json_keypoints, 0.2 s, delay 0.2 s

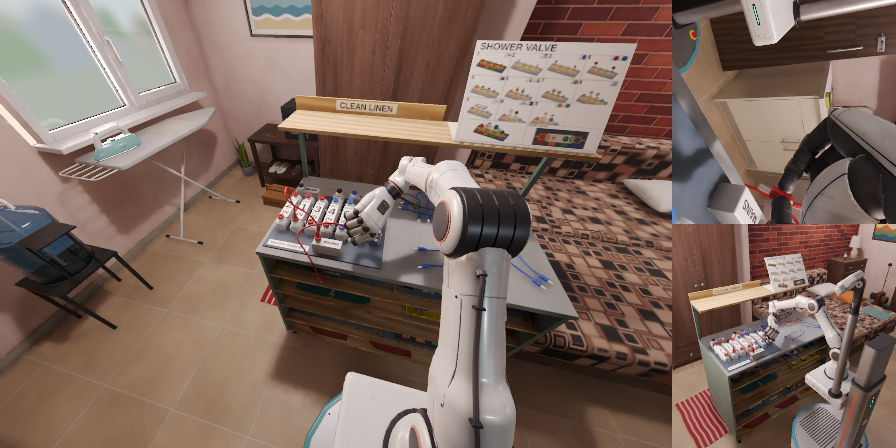R 560 263 981, 5 70 -71, -100 7 0, 0, tips 26 52 154, 27 79 157, 9 64 88, -14 62 79, -31 60 72. Base. Head 14 43. Camera 23 176 1541, 71 17 -69, 23 -97 0
{"arm": {"points": [554.4, 179.2, 1066.9, 569.8, 262.5, 981.3, 549.9, 263.9, 981.3], "thumb": [26.0, 51.7, 154.4], "index": [26.6, 78.6, 157.0], "middle": [9.1, 64.2, 88.4], "ring": [-14.2, 61.6, 79.5], "little": [-31.4, 59.8, 72.0]}, "base": [0.0, 0.0, 0.000], "head": [0.236, 0.757]}

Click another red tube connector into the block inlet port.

{"arm": {"points": [637.8, 208.7, 1055.4, 663.4, 300.3, 981.5, 643.9, 304.6, 982.8], "thumb": [29.3, 76.6, 140.1], "index": [31.1, 54.7, 141.2], "middle": [9.1, 64.1, 88.0], "ring": [-14.3, 61.7, 79.4], "little": [-30.9, 59.7, 71.6]}, "base": [-0.1, -0.1, 0.000]}
